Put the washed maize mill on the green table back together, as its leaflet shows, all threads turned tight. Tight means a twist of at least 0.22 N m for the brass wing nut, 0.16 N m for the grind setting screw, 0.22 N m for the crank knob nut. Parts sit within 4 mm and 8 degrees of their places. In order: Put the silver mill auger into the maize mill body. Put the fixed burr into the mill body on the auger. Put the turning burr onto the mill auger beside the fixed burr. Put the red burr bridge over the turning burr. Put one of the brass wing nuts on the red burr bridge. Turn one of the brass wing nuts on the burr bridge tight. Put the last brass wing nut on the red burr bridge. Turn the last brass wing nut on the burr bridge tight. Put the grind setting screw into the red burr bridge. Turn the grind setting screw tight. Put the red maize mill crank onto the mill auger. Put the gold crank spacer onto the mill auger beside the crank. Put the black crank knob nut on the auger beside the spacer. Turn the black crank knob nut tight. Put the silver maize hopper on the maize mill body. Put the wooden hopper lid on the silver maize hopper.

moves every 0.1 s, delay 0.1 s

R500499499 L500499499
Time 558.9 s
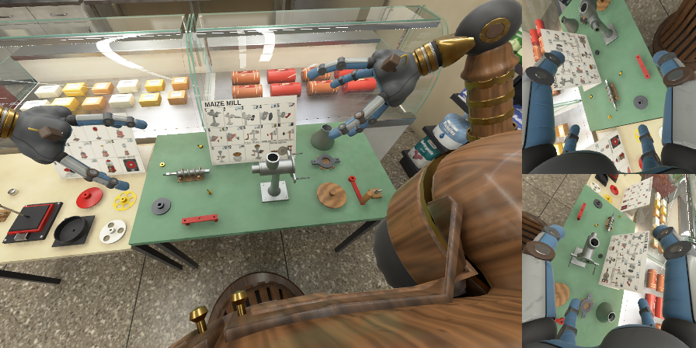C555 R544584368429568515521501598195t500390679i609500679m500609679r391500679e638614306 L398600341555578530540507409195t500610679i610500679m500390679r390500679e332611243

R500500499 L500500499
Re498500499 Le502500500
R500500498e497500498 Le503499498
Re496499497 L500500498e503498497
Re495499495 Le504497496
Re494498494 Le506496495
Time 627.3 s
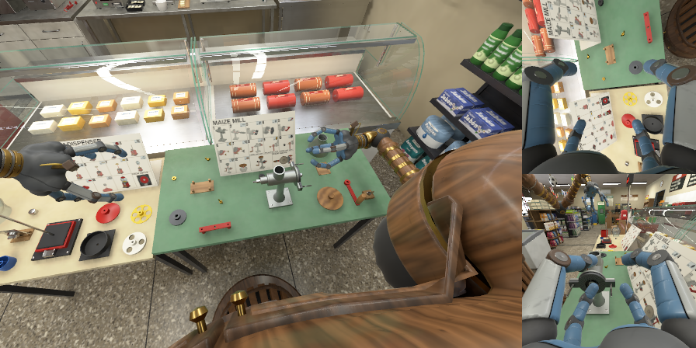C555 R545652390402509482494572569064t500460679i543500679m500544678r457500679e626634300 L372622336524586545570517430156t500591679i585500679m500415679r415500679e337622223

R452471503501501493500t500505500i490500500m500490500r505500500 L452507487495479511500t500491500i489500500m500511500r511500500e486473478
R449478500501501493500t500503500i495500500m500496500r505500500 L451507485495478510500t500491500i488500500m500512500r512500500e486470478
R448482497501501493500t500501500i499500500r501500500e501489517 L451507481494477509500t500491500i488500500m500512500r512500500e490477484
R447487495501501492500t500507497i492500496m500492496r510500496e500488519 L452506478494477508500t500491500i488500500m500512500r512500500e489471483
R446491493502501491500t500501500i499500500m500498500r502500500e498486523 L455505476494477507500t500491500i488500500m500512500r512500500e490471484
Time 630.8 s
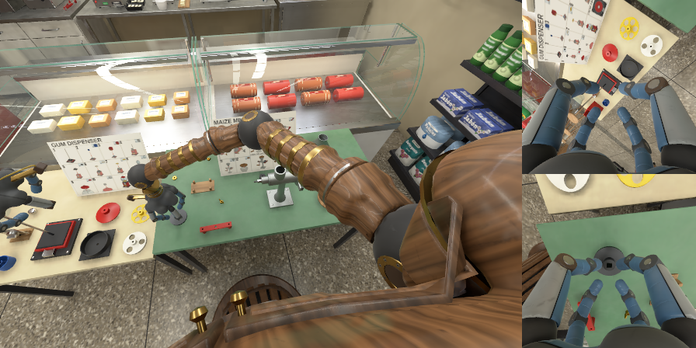C555 R396707344501600499565500576043t500469678i532500679m500531678r469500679e492598358 L328628316468591528594534497056t500538679i537500679m500462679r463500679e331598201

hold
hold
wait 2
L502499499
R502498500 L503498498
hold
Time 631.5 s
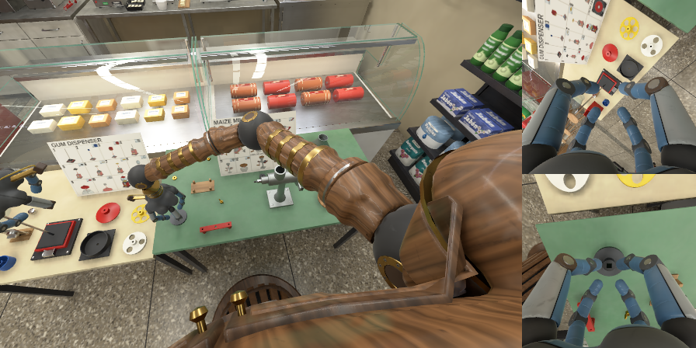C555 R396707344500600500565500576043t500469678i532500679m500531678r469500679e492598358 L328628316468591528594534497056t500538679i537500679m500462679r463500679e331598201

hold
hold
R501504500
R502510499500501500500
R502513499
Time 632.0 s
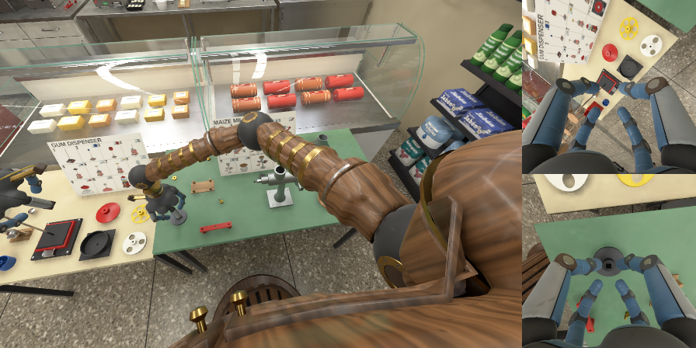C555 R396708344500600500566500575043t500469678i532500679m500531678r469500679e492598358 L328628316468591528594534497056t500538679i537500679m500462679r463500679e331598200

R501513500
R501513499
R501512499e495505494
R501509499501500501500
R501506500t500502500i497500500m500498500r502500500
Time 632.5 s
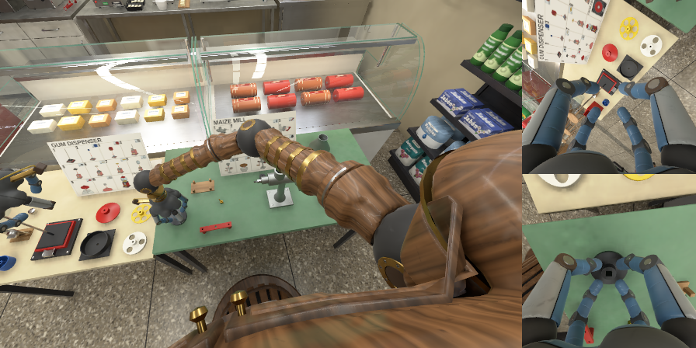C555 R396716344500600500566500575043t500469678i532500679m500531678r469500679e491603355 L328628316468591528594534497056t500538679i537500679m500462679r463500679e331598200

R502504500t500504500i495500500m500496500r504500500
R502502500t500504500i495500500r505500500
Rt500504500i494500500m500496500r505500500
Rt500504500i495500500m500496500r505500500
R501501499t500504500i495500500m500496500r505500500
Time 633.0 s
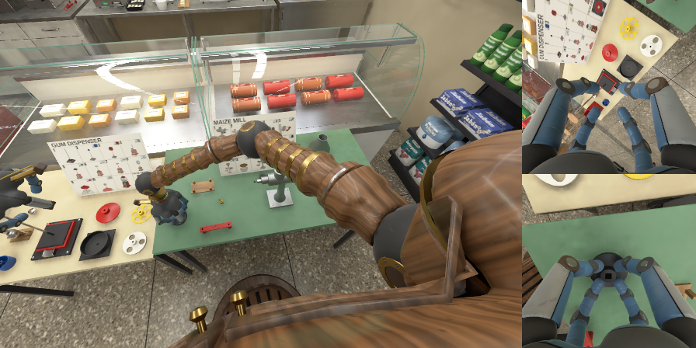C555 R396718345500600500566500575034t500474679i525500679m500527679r474500679e491604355 L328628316468591528594534497056t500538679i537500679m500462679r463500679e331598200

Rt500504500i495500500m500496500r505500500
Rt500504500i495500500m500496500r499500500
Rt500499500i500500499m500495500
Rt500505497i491500495m500492496r510499495
Rt500516491i477500487m500478487r526499486
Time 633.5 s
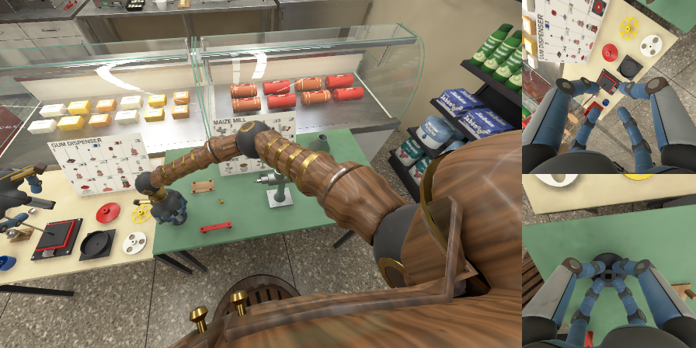C555 R396717345500600500566500575027t500476679i522500679m500523679r474500679e490604355 L328628316468591528594534497056t500538679i537500679m500462679r463500679e331598201

Rt500525485i465500477m500467477r538500476
Rt500526483i463500473m500465474r539500473
R502499499i463499474m499465475
R502494499t500525484i464499474r538499474
R504488500500500502500
R509479503500500506500
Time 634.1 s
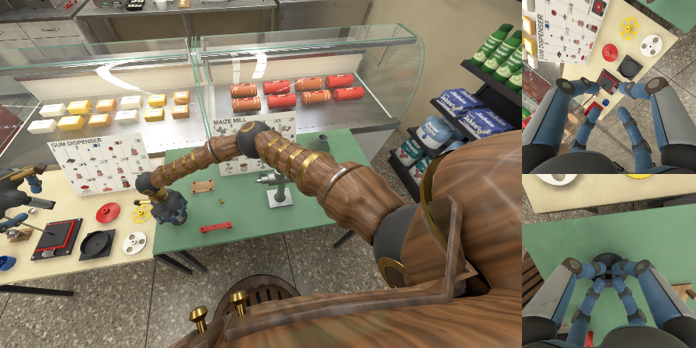C555 R396717344500600500566500575022t500479678i520501678m500521678r477501678e491604355 L328628316468591528594534497056t500538679i537500679m500462679r463500679e331598200

R515472505501501510500e534486524
R523464509501501512500e547483529
R529461511500500514500e557487528
R532461513499500514500e563489524
R534462513498501513500e563488519
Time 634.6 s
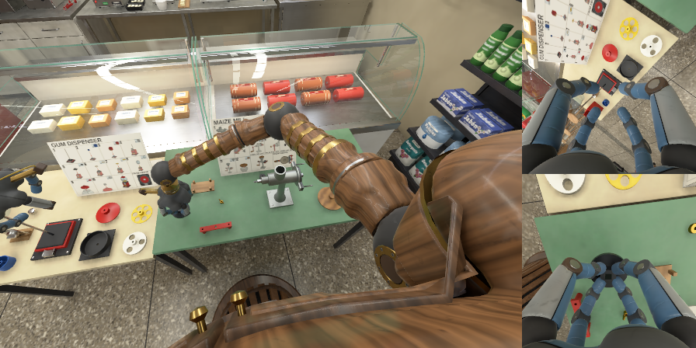C555 R405702348481598502566511574022t500479678i520501678m500521678r477501678e514596368 L328628316468591528594534497056t500538679i537500679m500462679r463500679e331598200

R536462513498500512500e565489514
R537463513497500511500e566490509
R538464514497500510500e566491504 L501499499
R540465515496499510500e565491499
R541467514496499511500i464498475m498465475e568492494
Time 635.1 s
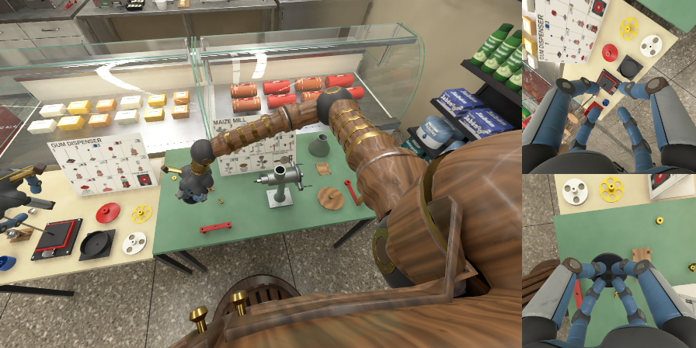C555 R423681356459591499562529573022t500479678i519501678m500521678r477501678e551590375 L327628316468591528594534497056t500538679i537500679m500462679r463500679e330599200

R542468514496499512500e568494488
R542469514495499512500e567495483
R543470514495499512500e563494479
R544472514496500512500e562496474
R544473514496500513500e560502468
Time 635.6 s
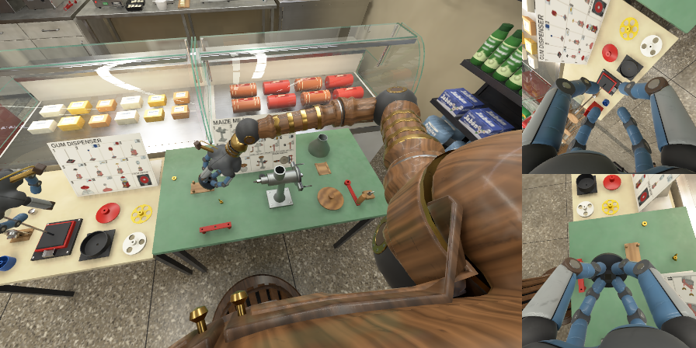C555 R445664363440579492552547571022t500479678i519500678m500521678r477501678e589586368 L327628316468591528594534497056t500538679i537500679m500462679r463500679e330599200

R545475514496499514500e558512461
R547477514496499514500e554520455
R548478513496500513500
R549480513496500513500
R549482513497500513500
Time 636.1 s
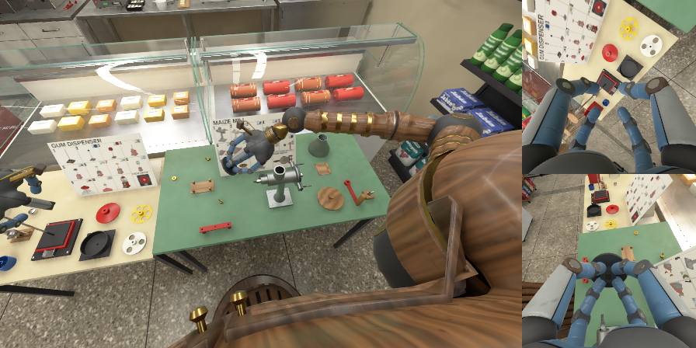C555 R469650371422562487538562568022t500479678i519500678m500521678r477501678e621593345 L327628316468591528594534497056t500538679i537500679m500462679r463500679e330599200

R550484512497500513500i465498476m497465475r539498474
R551487511496500513500e517535451
R552490511496500513500e511531456
R553494510496500512500e506528461
R554497509496500511500e503524466
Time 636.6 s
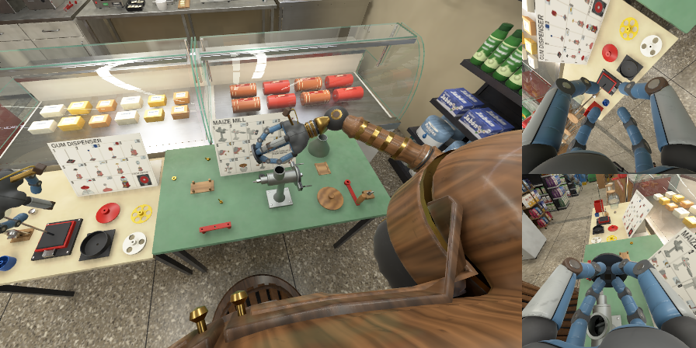C555 R497641378410541485523573564022t500479678i519501678m499521678r477500678e635612315 L327628316468591528594534497056t500538679i537500679m500462679r463500679e330599200

R555501508497499511500e501520471
R555505507497499510500e498518477
R554510506497500510500e497516481
R552515504497500509500
R550521501497499508500
